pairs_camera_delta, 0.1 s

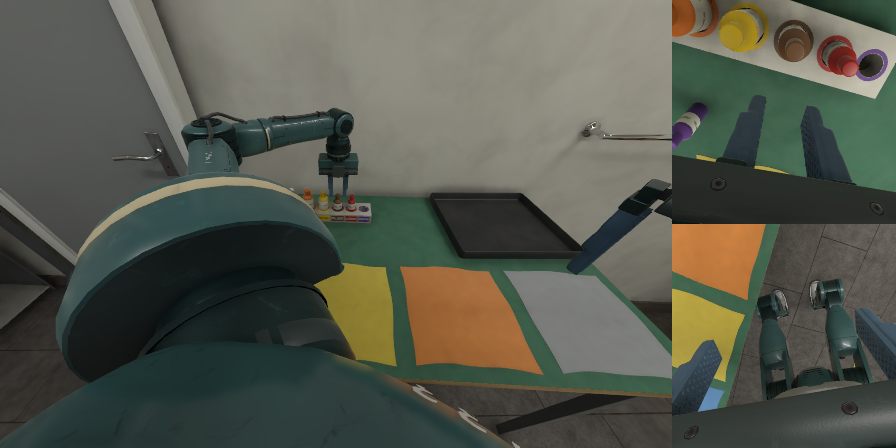R 273 71 180, 0 75 66, 50 57 -65, 110. L 6 -100 707, 0 75 66, 100 0 0, 30. Base. Head 60 41. Camera 521, 0 -75 -66

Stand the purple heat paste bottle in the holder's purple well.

R: position x=+0 y=+0 z=+0 | L: position x=-35 y=+19 z=-21 rotation rx=-0.4 ry=+0.0 rz=+0.0 | base forward=+0 left=+0 turn_left=+0.0 | head pan=-0.1 tilt=+0.0
